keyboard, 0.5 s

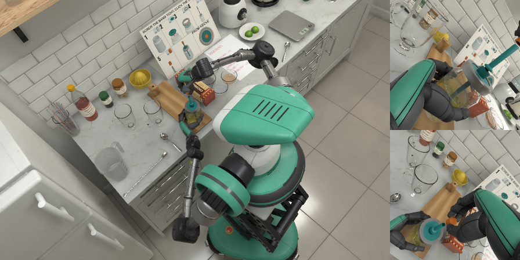R -165 1079 844, 0 100 0, -80 0 60, 10, tips 15 33 124, 24 59 125, 6 58 125, -10 43 56, -22 41 51. L -159 1241 834, 44 8 89, 90 0 -44, 72, tips 15 -4 124, 21 -91 126, 4 -92 125, -13 -93 122, -27 -90 109. Base. Camera 2229, -11 85 51, 99 12 0

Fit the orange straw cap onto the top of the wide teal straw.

R> d1 f2 s10 i1 l2 x10 L> x15 little -2 0 0
